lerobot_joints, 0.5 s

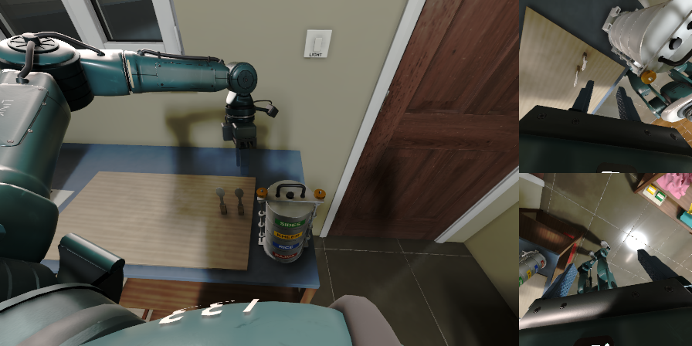R joints 165 92 -134 127 -72 116 -111, 281 -381 380, 0 1 -100, -48 -88 -1, 110. L joints 106 44 -112 90 114 -86 -10, 464 233 258, -22 -8 -97, -75 -62 22, 42. Torso joints 479. Base. Head 23 43. Camera 105 32 612, 67 29 -68, 39 -92 0
{"right_j1.pos": 164.6, "right_j2.pos": 92.4, "right_j3.pos": -133.7, "right_j4.pos": 127.1, "right_j5.pos": -71.6, "right_j6.pos": 115.6, "right_j7.pos": -111.2, "right_grip.pos": 100, "left_j1.pos": 105.9, "left_j2.pos": 44.5, "left_j3.pos": -112.1, "left_j4.pos": 89.7, "left_j5.pos": 113.7, "left_j6.pos": -86.1, "left_j7.pos": -10.4, "left_grip.pos": 38, "t1.pos": 479.1, "forward.pos": 0.0, "left.pos": 0.0, "turn_left.pos": 0.0, "pan.pos": 23.0, "tilt.pos": 42.9}

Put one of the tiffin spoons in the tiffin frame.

{"right_j1.pos": 164.6, "right_j2.pos": 92.5, "right_j3.pos": -133.7, "right_j4.pos": 127.2, "right_j5.pos": -71.7, "right_j6.pos": 115.5, "right_j7.pos": -111.2, "right_grip.pos": 100, "left_j1.pos": 106.4, "left_j2.pos": 46.1, "left_j3.pos": -116.4, "left_j4.pos": 87.5, "left_j5.pos": 115.4, "left_j6.pos": -85.0, "left_j7.pos": 6.1, "left_grip.pos": 38, "t1.pos": 479.8, "forward.pos": 0.0, "left.pos": 0.0, "turn_left.pos": 0.0, "pan.pos": 22.8, "tilt.pos": 42.9}
